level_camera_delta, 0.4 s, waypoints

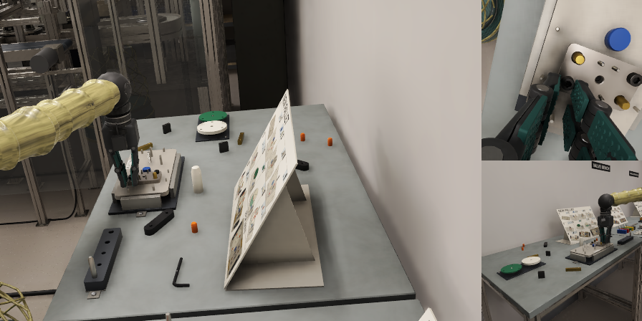R -336 600 1254, 0 100 0, 100 0 8, 16. Base. Camera 672, -3 42 91, 100 8 0

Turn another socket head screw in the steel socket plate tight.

R488501503500574500484 B500500500
